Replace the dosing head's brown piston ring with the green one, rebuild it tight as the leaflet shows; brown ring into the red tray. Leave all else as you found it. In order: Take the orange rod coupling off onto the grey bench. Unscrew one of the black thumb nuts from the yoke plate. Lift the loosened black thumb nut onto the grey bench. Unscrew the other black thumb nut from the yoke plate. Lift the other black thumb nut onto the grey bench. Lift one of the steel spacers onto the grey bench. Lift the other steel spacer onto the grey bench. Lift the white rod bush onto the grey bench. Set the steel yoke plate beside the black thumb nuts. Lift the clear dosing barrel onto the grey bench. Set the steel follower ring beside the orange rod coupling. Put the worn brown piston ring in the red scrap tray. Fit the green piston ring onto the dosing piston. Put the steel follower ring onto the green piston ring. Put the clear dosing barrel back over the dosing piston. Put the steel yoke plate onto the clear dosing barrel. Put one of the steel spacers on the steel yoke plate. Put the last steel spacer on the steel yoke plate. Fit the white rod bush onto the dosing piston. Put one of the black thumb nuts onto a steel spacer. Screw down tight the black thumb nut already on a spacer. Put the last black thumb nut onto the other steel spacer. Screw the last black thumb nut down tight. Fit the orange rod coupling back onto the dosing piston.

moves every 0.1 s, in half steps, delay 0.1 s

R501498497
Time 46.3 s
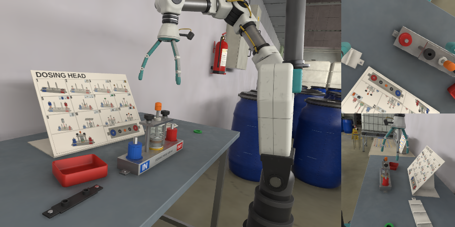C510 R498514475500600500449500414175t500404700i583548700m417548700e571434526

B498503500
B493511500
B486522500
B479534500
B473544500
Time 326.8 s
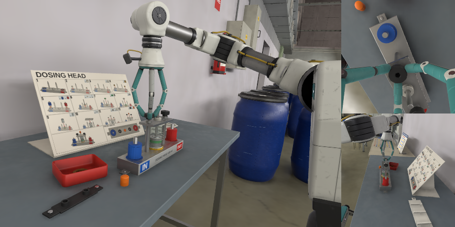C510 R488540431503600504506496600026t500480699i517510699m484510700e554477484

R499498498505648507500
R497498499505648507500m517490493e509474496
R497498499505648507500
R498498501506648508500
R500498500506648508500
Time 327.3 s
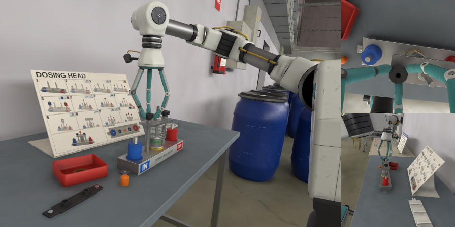C510 R488540431503600504588495547026t500481698i517511700m484510699e555473482

R500498500506648508500
R500496500505650507500
R500498500505650507500t500511497i482490493m516488494e509472492
R500498500505648507500
R500498500505648507500
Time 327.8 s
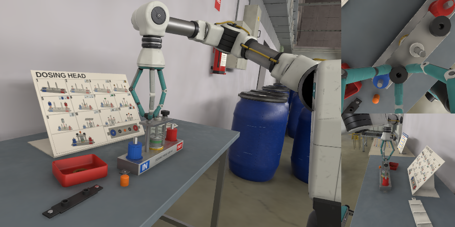C510 R488540431503600504591499459026t500481698i517511700m484511699e556469482

R500498500505648507500
R500498500505648507500
R502498499506648508500e510468487
R502498499505648507500i481490493m517488494
R502498499505648507500
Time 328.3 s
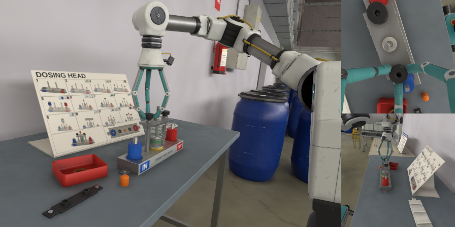C510 R488540431503600504512504401026t500481698i517511700m484510699e558463479

R502498499505648507500e509464481
R502498499505624507500
R501496497504580505500
R501498497501538502500
hold
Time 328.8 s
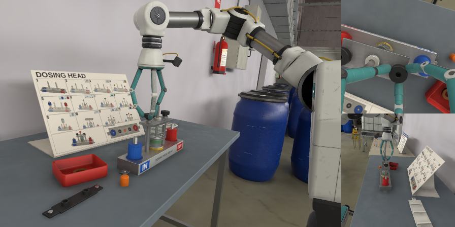C510 R488540431502600505428505431026t500480699i517510700m485510699e560456476

R501498497500504500500
hold
hold
R501496497500498500500t500509498i485494495m512491496
R501494497500488500500t500503500i495498499m504497499
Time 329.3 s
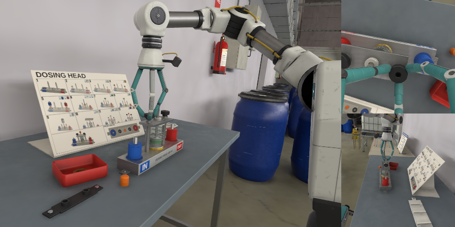C510 R488540431502600505425505434026t500480699i517510700m485510699e560456476

R501490497499448498500t500499500i501500500m499500500
R501488497498402495500i501501500m499501500
R501488497497364493500t500498499i502500499m499501499
R501494497497348493500t500498500i502500500m499501500e488538518
R501496497497342493500t500497500i503501500m498502500
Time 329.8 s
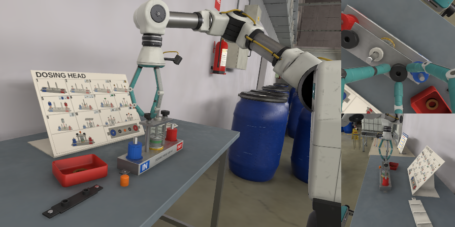C510 R488539431503600504469505405031t500478699i519512699m482511699e560459478

R501498497497340493500t500499500
R501498497497340493500t500499500i502501500m497502500
R501498497497340493500t500499500m497501500e490534513
R501498497497340493500
R501498497497340493500
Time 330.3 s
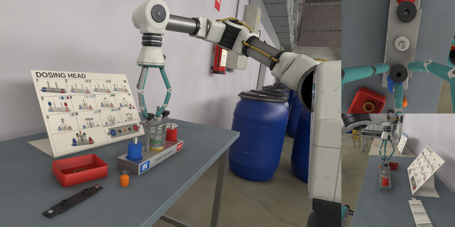C510 R488539431503600504570501429038t500475699i523513700m478513699e558466481

R501498497497340493500t500499501
R499498498497342493500e491532510
R501498497497342493500
R501498497497340493500
R500498496497340493500e496526511
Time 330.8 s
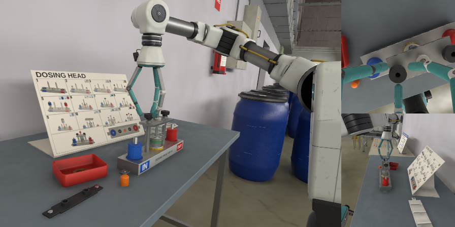C510 R488539431503600505591495540039t500474700i522513700m478513699e555473483

R501498497495340493500
R501498497497340493500
R501498497497340493500
R501500497497340493500
R500498496496340491500e495522504
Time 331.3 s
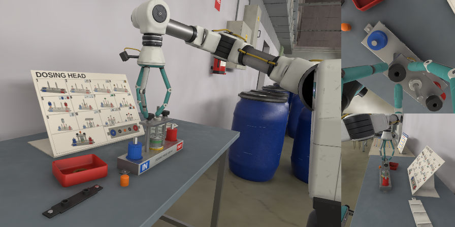C510 R488539431502600505516495599039t500474700i522513700m478513699e554477484

R500498496496340491500
R501498497497340493500
R501498497497340493500
R501500497497340493500
R501502497497340493500
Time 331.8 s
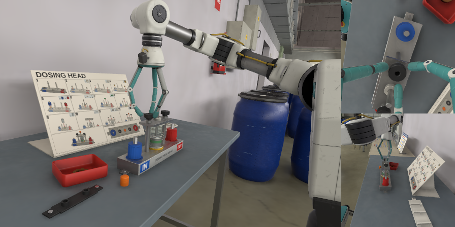C510 R488539431502600505419499559039t500474700i522513700m478513699e553481484

R501508497497348493500e498520505
R501506497498390495500
R501504497498438496500
hold
hold
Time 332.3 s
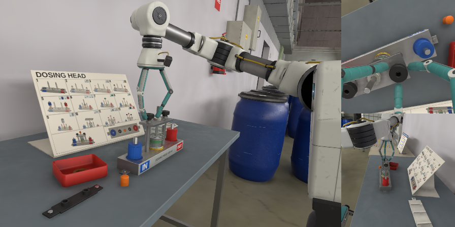C510 R488540431502600504402503481039t500474700i522513700m478513699e552485485

hold
hold
Rt500506500i495497500m504497500
hold
R501498497500502500500t500506500i495497500m504497500
R501498497500504500500t500501499i499500499m504498500
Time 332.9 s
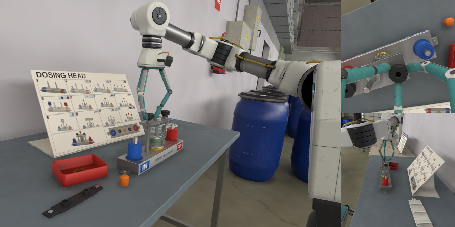C510 R488540431503600504402503481030t500479700i519511700m482510699e552485485

R501498497500506500500m504498500
R501498497501514502500m504498500
R500498496503550503500t500505499i494496499m504498499
R500496496504592505500t500510497i488493496m509494496
R500496496504624505500t500511497i486492496m511492495
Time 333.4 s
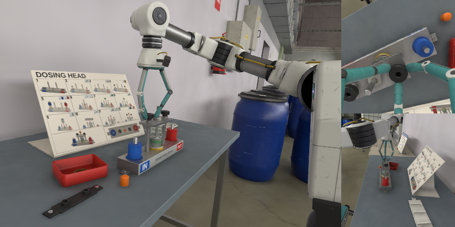C510 R488540431502600505400502503027t500480699i518510699m484510700e552484484

R501496497503640507500i487494496
R501496497503646507500t500511497e507486501
R501498497503648507500
R499498498503648507500t500512497i486493496m512491495
R499496498504648509500e506482499
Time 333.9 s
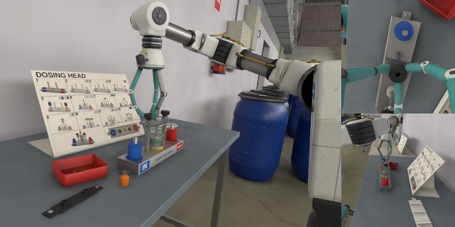C510 R488540431503600504447498585026t500480699i517510699m484510699e553481484

R499496498506648508500t500513496i485492495m514490494
R499496498505648507500t500514496i484492494m516490493e508478499
R499498498503648507500i484491494m517490493
R499496498503648507500
R499496498506648508500m517489493
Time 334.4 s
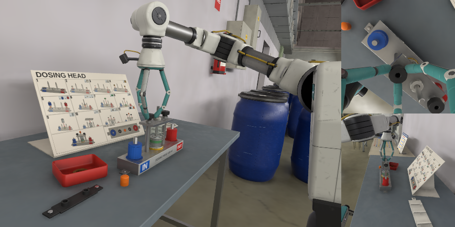C510 R488540431503600504545495589026t500480699i516510699m484509699e554477484

R499496498506648508500e508472494
R499496498505648507500
R499496498505648507500
R500498500505648507500
R500496500505648507500
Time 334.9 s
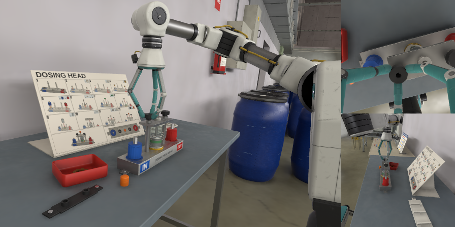C510 R488541431503600504600497509026t500481699i517510699m484509699e556472483

R500496500505648507500e510472493
R500496500505648507500
R500496500505648507500
R500496500505648507500
R502496499505648507500i483489493
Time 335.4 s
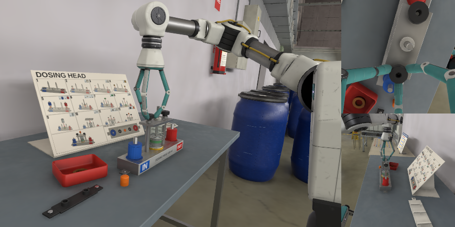C510 R488541431503600504567501426026t500481699i517511700m484510699e557468481

R502496499505648507500e508470488
R502496499505648507500
R502496499505648507500
R502496499505648507500
R501496497505642507500e509464481
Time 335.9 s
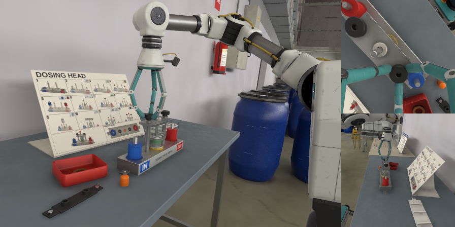C510 R488541431503600504472505404026t500481699i518510700m485510699e559462479

R501496497504604505500
hold
hold
hold
Ri482491493m515487493
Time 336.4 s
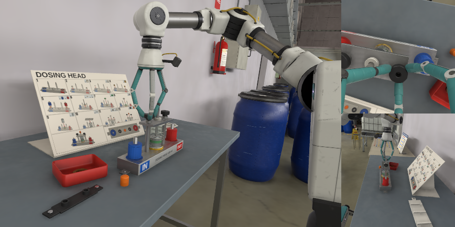C510 R488541431503600505426505433026t500481699i518510699m485510699e560457476

hold
Rt500506498i491495497m508494497
R501494497500498500500t500501500i500499500m500501500
R501490497499470498500t500499500i501500500
R501486497498424496500t500499500i501500500m499501500
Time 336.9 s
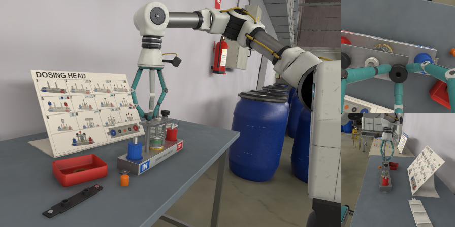C510 R488540431503600504428505431029t500479699i519511700m483511699e560457476

R501488497498380495500t500498500i502501500m499501500
R501492497497354493500t500498500i502501500m498501500
R501496497497344493500t500497500i503501500m497502500
R501498497497342493500t500497500m496502500e489536516
R501498497497342493500i501501500m497501500
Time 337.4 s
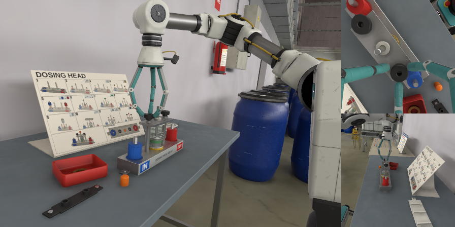C510 R488539431503600504512504401037t500476699i523512700m480513699e558463480

R500496496497340493500
R503498497497340493500
R501498497497340493500m499500500e492532512
R501498497497340493500
R501498497497340493500
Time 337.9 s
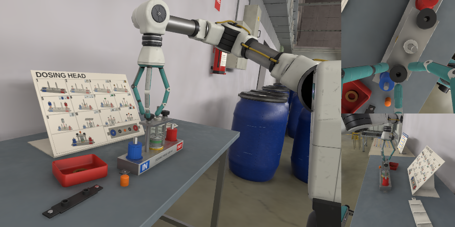C510 R488539431502600505590500456039t500475699i523513700m478513699e557469482

R500498496497340493500
R501498497497340493500e492528508
R501498497497340493500
R501498497497340493500
R501498497496340491500
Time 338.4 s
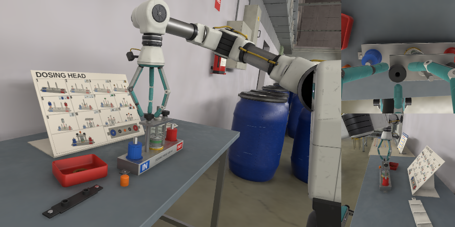C510 R488539431502600505573495568039t500475699i522513700m478513699e555475483

R501498497497340493500
R501498497496340491500e495520504
R501498497497340493500
R501498497497340493500
R500498496497340493500
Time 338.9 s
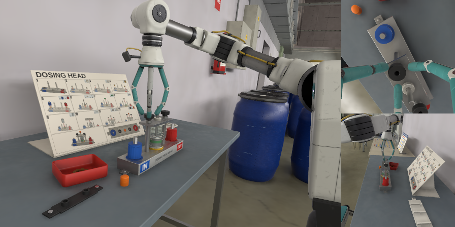C510 R488539431502600505472496596039t500475699i522513700m478513699e553479484

R501498497496340491500
R501498497496342491500e496512502
R501500497496342491500e503496501
R501506497497340493500
R501506497498366495500
